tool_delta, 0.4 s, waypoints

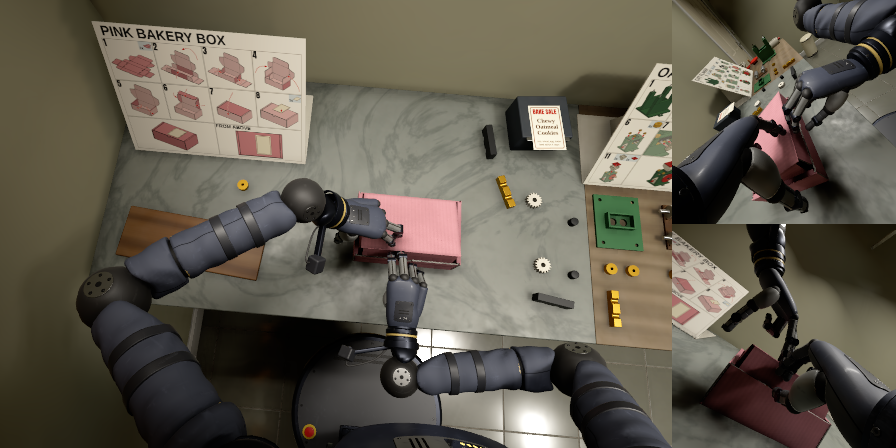R 132 853 144, 6 64 76, 6 -77 64, 16, tips 15 32 124, 24 63 125, 6 63 126, -10 40 66, -22 39 59. L 74 826 190, 8 100 -3, -100 8 0, 96, tips 15 12 122, 24 -98 126, 6 -106 125, -10 -40 66, -22 -39 59. Base. Camera 947, 1 97 26, 100 -1 0

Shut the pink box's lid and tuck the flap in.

R500502501500500500501t500500500i500500501m501501500r500500500l500500500 L500500501499500500500t500500500i500501500m500500500r500500500l500500500 B500500500
